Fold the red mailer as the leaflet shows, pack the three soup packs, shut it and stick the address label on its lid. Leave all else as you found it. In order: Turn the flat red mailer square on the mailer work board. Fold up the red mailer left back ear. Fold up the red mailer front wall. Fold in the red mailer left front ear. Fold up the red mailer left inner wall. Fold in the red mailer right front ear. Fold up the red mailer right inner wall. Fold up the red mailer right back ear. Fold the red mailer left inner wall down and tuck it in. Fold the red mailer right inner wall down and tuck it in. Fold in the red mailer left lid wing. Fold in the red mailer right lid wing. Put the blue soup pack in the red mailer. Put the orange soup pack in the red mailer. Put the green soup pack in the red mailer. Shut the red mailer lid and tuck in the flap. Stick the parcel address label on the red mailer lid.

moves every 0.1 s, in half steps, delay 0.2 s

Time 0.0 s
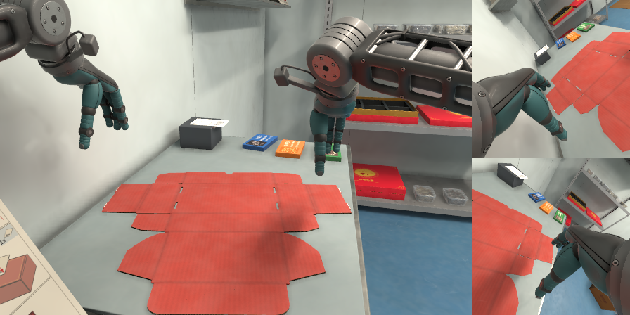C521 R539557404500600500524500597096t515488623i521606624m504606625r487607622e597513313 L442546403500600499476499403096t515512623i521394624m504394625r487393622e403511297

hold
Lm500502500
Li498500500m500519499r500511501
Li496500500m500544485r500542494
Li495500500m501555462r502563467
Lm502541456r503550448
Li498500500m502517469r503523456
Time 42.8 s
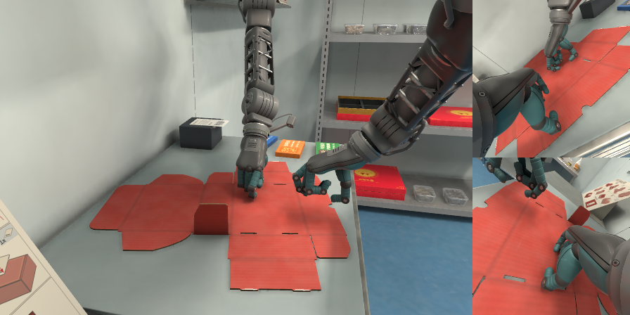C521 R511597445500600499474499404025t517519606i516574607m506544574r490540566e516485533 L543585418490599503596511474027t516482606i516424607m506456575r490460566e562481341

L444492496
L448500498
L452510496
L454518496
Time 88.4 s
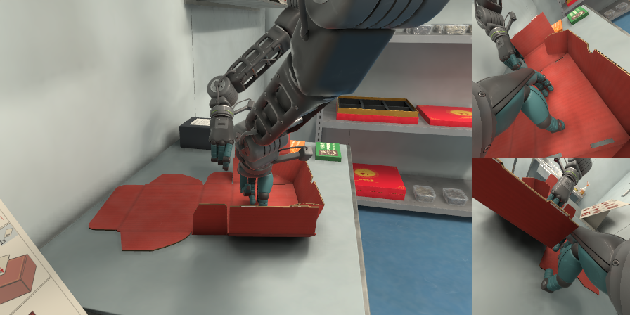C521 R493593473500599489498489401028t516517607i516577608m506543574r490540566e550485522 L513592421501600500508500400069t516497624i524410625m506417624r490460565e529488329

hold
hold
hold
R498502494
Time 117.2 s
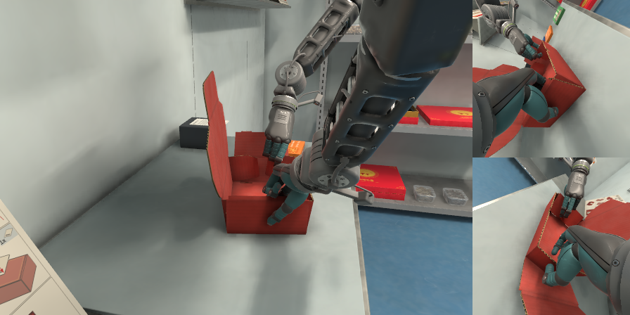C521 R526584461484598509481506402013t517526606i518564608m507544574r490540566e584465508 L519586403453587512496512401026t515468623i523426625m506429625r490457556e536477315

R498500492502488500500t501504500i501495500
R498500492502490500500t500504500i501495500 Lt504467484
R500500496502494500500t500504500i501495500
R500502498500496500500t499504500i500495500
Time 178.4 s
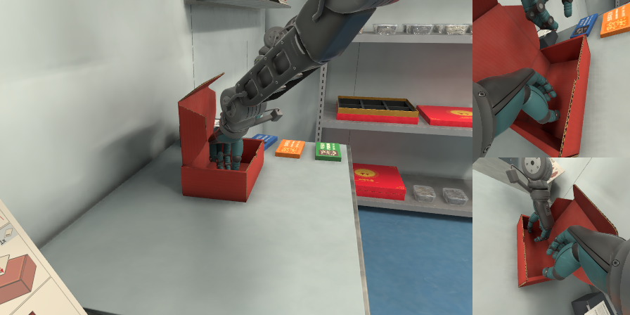C521 R510561491495600493428492431029t515525625i524569626m506569625r490540566e598464532 L496586454501600500545500411030t515475624i524431625m506431625r490460566e540483369

R496502542482486511500e473494543 L499516504
R490504544475480514500e484514500 L499518502
R484504551462470523500e467534491 L499518502
R475504558456466529500e435544512 L500520500
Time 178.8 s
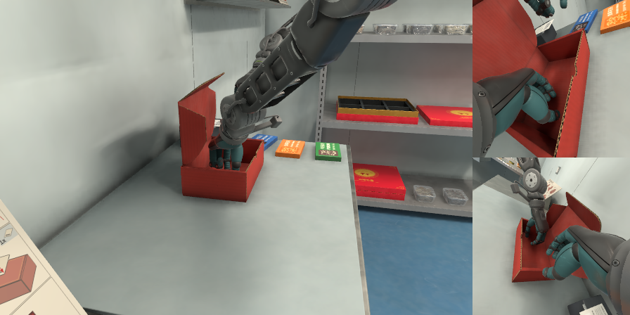C521 R509561499489597479438477426029t515525625i524569626m506569625r490540566e590461551 L496590455500600500545500411030t515475624i524431625m506431625r490460566e538484371

R463504560456466529500e405550525 L500516500
R444508557462464523500 Li500499500m500499500
R428510550468464520500 L501516496
R408510535478466511500 Li500498500
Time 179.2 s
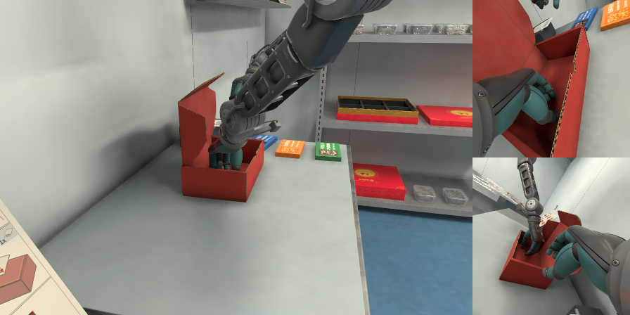C521 R503562510479583448463444426029t515525625i524569626m506569625r490540566e578470552 L496592455501600500545500411030t515477624i524432625m506432625r490460566e537485373

R391510516490470502500
R399514491500478498500 Lt500496500i499500500m500501500r500500499
R427518470501484498500 Lt501491499i499503500m500504499r500500497
R470520452m500501501 Lt501486497i499506499m500506498
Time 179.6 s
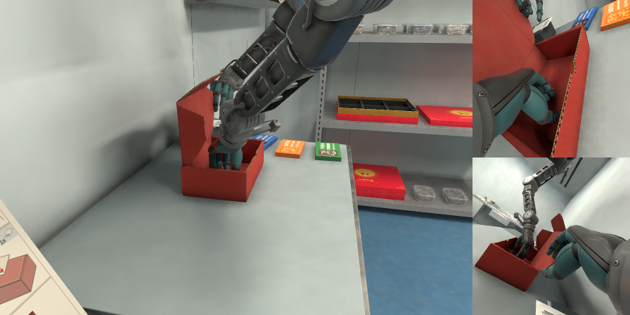C521 R485563517486570430487429431029t515525625i524569626m506569625r490540566e546481551 L496592455501600500545499411030t515477624i524432625m506431625r490460566e537485373

R503516444502498500500 Li500506499r500500497
R531512458502506500500m500501501 Lt501492499i500503500m500501500r500500497
R540506478502512500500 Lt500501501i501499501m500498501
R544504494502516500500m500501500r500500501 Lt499506501i501497501m500497501r500500497
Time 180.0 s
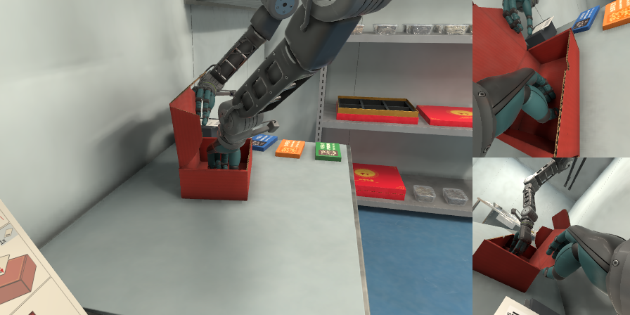C521 R476566509491570429492429430029t515525625i524569626m506569625r490540566e533483546 L495592456500600500545500411016t516467622i522435624m506437623r490459563e536486373

R543502492500520500500 Lt499507502i501496501m500497501
R542502486498522500500 Lt499508502m500497501r500499499
R540500478498524500500 Lt499508502r500499501
R536500471500524500500 Lm500497501r500500502
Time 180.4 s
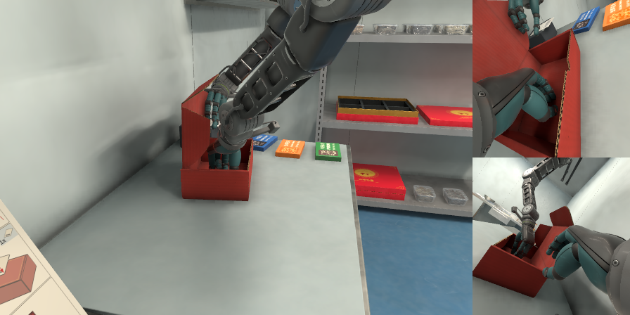C521 R484567506483571432484430431030t515525625i524569626m506570626r490540566e548483547 L495593456500600501545501411014t516465622i523437623m506435624r490459559e536486373

R535500465500522498500e566494474 Lt499508502i501495501r500500502
R529500458500522500500 Lr500501502
R525500449500526500500 Lt500507502i500495502m500497501r500500502
R518500440500534500500m500499499 Lr500500502
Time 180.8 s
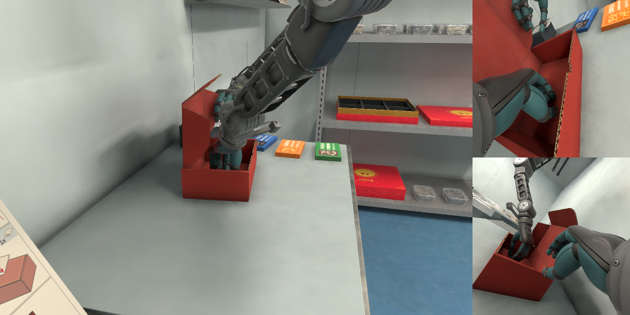C521 R490567502472571435472429435030t515525625i524569626m506570626r490540566e562482543 L496593456500600501545500411017t516467622i523436624m506434624r490459561e536485373

R513500433498544500500 Li500497501r500500502
R504502431498548499500m499499499
R494502433498550499500 Lt500501501
R484500442498552499500m498499500
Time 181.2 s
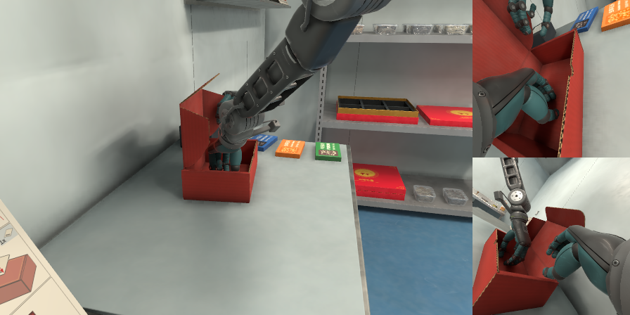C521 R493567493455571446456429445030t515525625i524569626m508570625r492540565e576480532 L495592456501600500545500411025t515473623i523435624m506432624r490459563e536485373

R478500452498550499500e521494409
R470502470500538500500m498498501r498500501e504500448
R467502483502518500500e490506486
R489502498500496500500e492506535
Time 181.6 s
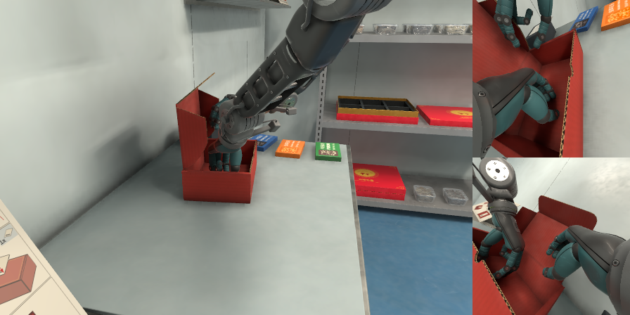C521 R489567482438570466438429466030t515525625i524569626m507570625r490540566e584479511 L495592455501600500545499411026t515474624i523433625m506431625r490459564e536485373

R526502514500476498500e499498572
R547502532500458498500r500501500
R543500543498444500500
R537500551500444500500m501500500
